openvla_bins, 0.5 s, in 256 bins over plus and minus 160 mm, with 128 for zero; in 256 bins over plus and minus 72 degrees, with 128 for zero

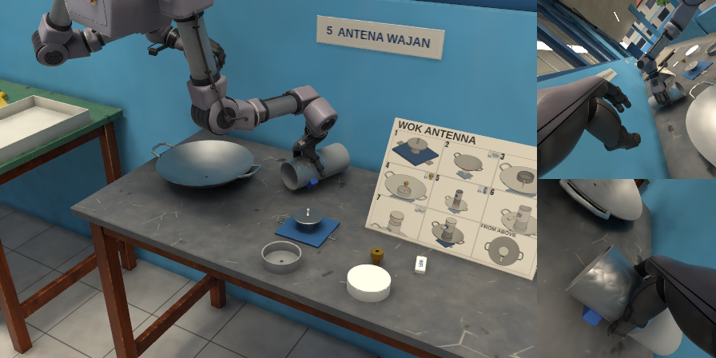R 127 -30 1719, 29 82 49, -58 -26 77, 85, tips 15 -3 125, 25 99 126, 5 94 125, -15 95 122, -38 93 108. L -181 -345 1809, 56 75 36, -72 23 65, 50, tips 15 -14 124, 23 -79 126, 5 -79 125, -14 -79 122, -35 -80 109. Base. Camera 1642, -2 -87 -49

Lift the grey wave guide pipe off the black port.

128 133 130 128 128 128 186 128 128 128 129 129 128 128 128 128 128 128 128 128 128 128 128 128 128 128 128 128 133 128 128 128 128 128 128 128 128 128 128 128 128 128 128 128 128 128 128
